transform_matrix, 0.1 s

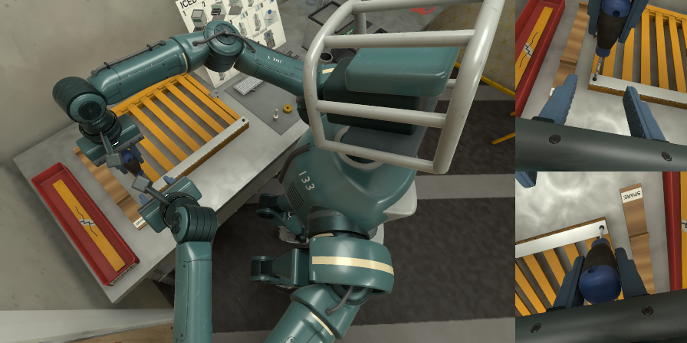R 526 19 194, -3 2 -100, 65 76 0, 33. L 446 79 196, 64 -49 -59, -61 -79 -1, 54. Base. Camera 213 295 743, 1 -47 -88, -99 -11 4
right matrix: -0.756 0.654 -0.026 0.526 0.654 0.756 0.019 0.019 0.032 -0.002 -0.999 0.194; gripper: 0.033
left matrix: 0.464 -0.615 0.638 0.446 -0.369 -0.789 -0.492 0.079 0.806 -0.007 -0.592 0.196; gripper: 0.054
base: 0.000 0.000 0.000

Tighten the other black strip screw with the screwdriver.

right matrix: -0.547 0.837 -0.019 0.527 0.836 0.548 0.025 0.019 0.032 -0.002 -0.999 0.189; gripper: 0.000
left matrix: 0.464 -0.615 0.638 0.446 -0.369 -0.789 -0.492 0.079 0.805 -0.007 -0.593 0.196
